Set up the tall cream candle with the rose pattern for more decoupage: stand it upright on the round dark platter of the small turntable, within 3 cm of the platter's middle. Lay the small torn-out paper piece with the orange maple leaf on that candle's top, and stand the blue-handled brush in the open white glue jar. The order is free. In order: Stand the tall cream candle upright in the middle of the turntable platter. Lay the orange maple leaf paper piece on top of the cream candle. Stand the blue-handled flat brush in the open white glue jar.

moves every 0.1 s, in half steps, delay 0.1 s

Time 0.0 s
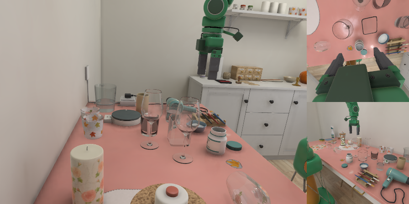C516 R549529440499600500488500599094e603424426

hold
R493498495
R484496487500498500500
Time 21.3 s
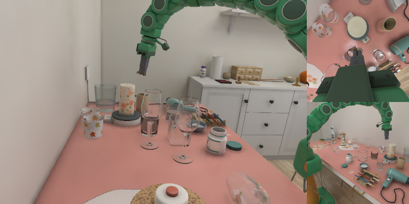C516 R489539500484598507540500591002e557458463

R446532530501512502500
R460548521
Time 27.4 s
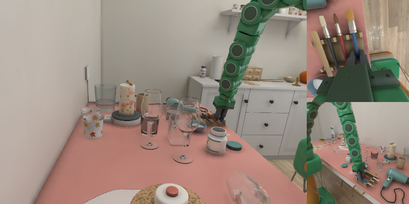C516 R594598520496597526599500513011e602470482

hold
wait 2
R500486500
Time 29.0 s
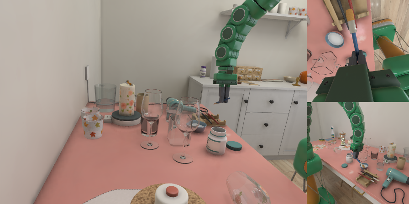C516 R585565488501597477600500505009e614446476

R464454399460506499500
R464456399459506501500
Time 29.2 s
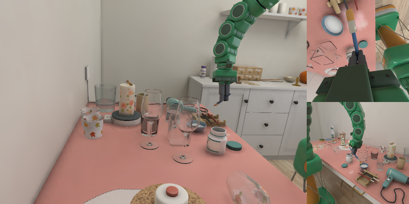C516 R582560477501593464600500502009e614444476

R467456399459504501500
R468458404459504501500
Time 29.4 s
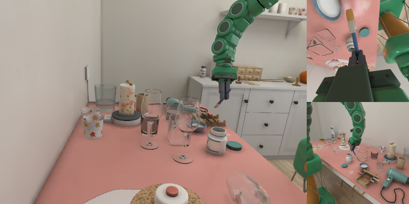C516 R578555467500587452600501501009e614444477

R469460411460504499500
R471462420460502499500
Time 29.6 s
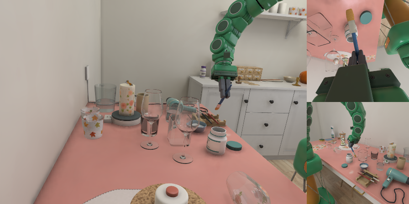C516 R575551457499580440600500499009e614445478

R474462425459500501500
R476466434459500501500
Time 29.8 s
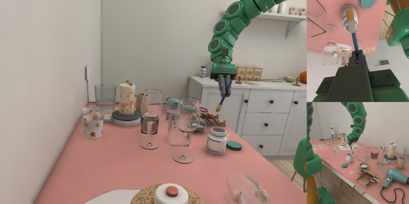C516 R572547448499571429600500499009e614447480

R479470444462500501500
R483482455463500500500
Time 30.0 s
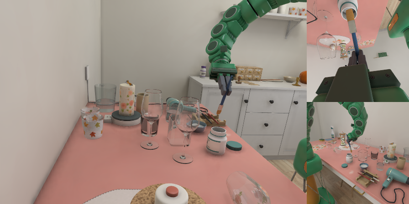C516 R570543441500560420600500500009e613451483

R487496463467500502500
R491512477479500500500
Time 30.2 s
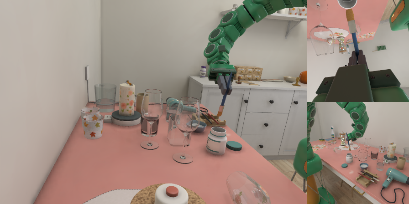C516 R568542437500549413600500500009e612456486

R497522490490500501500
R500516497
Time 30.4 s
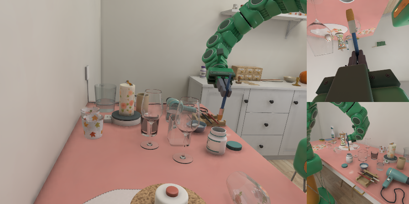C516 R567543434500543410600500500009e610462490

R500506500
hold
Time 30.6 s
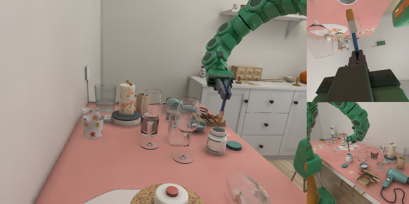C516 R568545434500542409600500500009e609464491

hold
R500510500
R498524501
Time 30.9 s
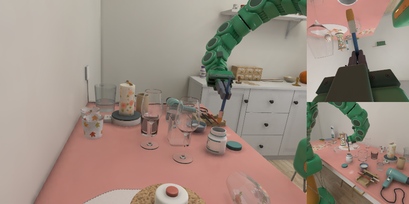C516 R568545434500542409600500500009e609464491

R500548503
R500568503
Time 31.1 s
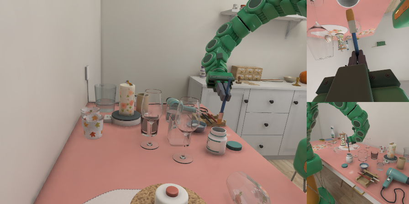C516 R567547434500542409600500500009e608466491

R500582503
R500584503
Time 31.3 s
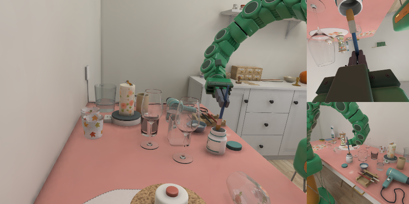C516 R567555435500542409600500500009e606472494

R501574502
R500560500
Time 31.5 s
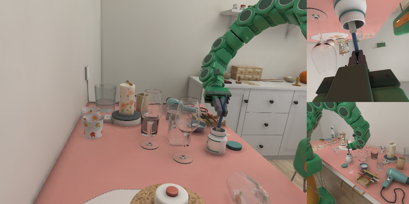C516 R567564435500541409600500500009e603479496

R500542497
R500526497502498499526
